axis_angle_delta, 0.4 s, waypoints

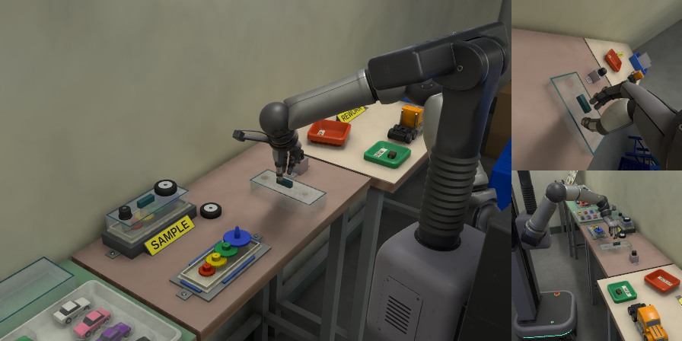R 505 -114 86, 0 0 -100, 45 -89 0, 26, tips 13 20 104, 20 59 105, 5 58 105, -8 34 56. Base. Camera -283 669 712, 65 -58 -49, -66 -75 1

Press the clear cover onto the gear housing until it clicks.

position: 0.9 -2.4 -1.3; rotation: 0.00 0.00 -1.00 16.6; thumb: 0.0 0.0 0.0; index: 0.0 0.0 0.0; middle: 0.0 0.0 0.0; ring: 0.0 0.0 0.0
